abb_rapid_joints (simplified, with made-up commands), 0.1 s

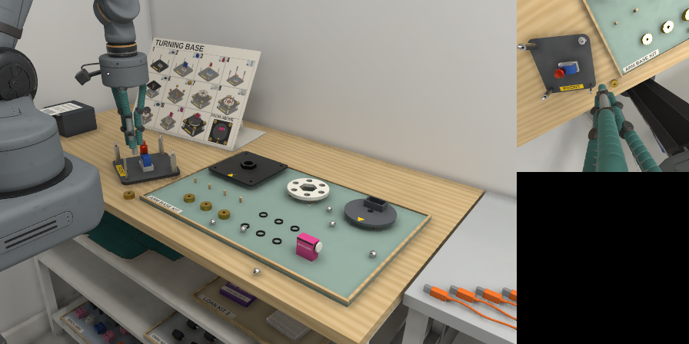R joints -71 59 21 124 -12 41 -10, 402 209 922, 0 -1 -100, 22 -97 1, 12. Torso joints 754. Camera -171 -648 1319, 69 58 -43, 64 -77 1
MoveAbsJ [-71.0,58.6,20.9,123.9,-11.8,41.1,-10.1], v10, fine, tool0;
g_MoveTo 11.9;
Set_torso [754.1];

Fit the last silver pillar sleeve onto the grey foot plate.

MoveAbsJ [-72.9,56.0,22.7,122.6,-10.5,40.3,-8.7], v300, fine, tool0;
g_MoveTo 0.2;
